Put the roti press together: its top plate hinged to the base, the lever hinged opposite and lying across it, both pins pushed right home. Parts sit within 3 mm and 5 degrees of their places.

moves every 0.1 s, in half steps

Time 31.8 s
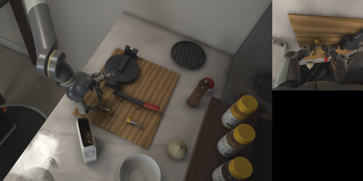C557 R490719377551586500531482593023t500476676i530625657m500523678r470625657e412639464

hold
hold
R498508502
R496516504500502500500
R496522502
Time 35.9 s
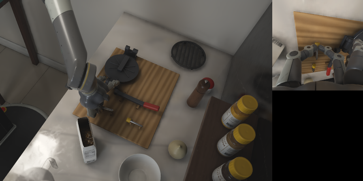C557 R493721375518597516531479593000t500487674i530615665m500511677r470615665e434625446

R502500500t500497500m500503500
R500500500t500495500m500504500
R500498500t500490501i500503498m500510501r500503498
Rt500488502i500506495m500510501r500506495
Rt500491502i500507494r500507494
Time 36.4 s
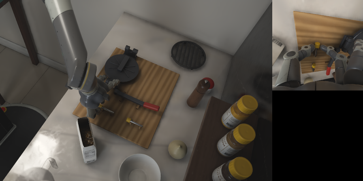C557 R493721375518597516532479593017t500479675i530617663m500519678r470618663e434624446

Rt500495501i500506495m500504500r500506495
Ri500505496m500502500
Rr500502498
Rr500501499
hold
R498504500502504498500
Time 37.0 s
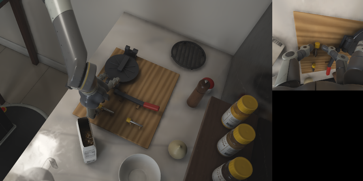C557 R493721375518597516532479593026t500474676i530625657m500523678r470624657e434624446

R498506502502508496500
R496510502503512492500
R496512504505512488500
R498510504505508492500
R500506502502504496500
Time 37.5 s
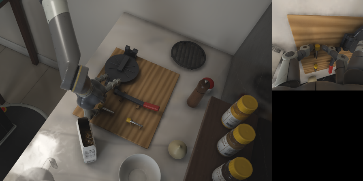C557 R493723376526595517538473588026t500474676i530625657m500523678r470625657e433626447

hold
hold
Rt500504500m500496500
hold
Rt500504500m500496500
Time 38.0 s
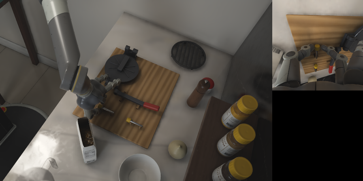C557 R493724376527595517539473588021t500477676i530625657m500521678r470625657e433627447

Rt500504500m500496500
Rt500504500m500496500
Rt500499500m500496500
Rm500495500
Rt500503499m500496499
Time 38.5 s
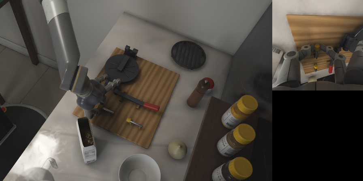C557 R493724376527595517539473588015t500477676i530625657m500516678r470625657e433627447

Rt500511496i500497503m500487494r500494505
Rt500518494i500493506m500479490r500493506
Rt500518493i500491508m500477489r500493506
Rt500518493i500492506m500477489r500492506
Rt500517493i500492506r500492506
